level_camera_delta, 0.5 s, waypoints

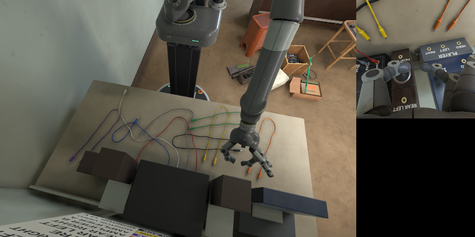R 262 739 136, -6 77 -64, 92 -21 -33, 22, tips 0 -24 158, 30 125 157, 0 21 160, -30 124 157. Base. Camera 863, 0 90 43, 100 0 0

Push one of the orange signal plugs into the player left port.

R648560473510516506499t500500499i500500500m500500500r500500500 B500500500
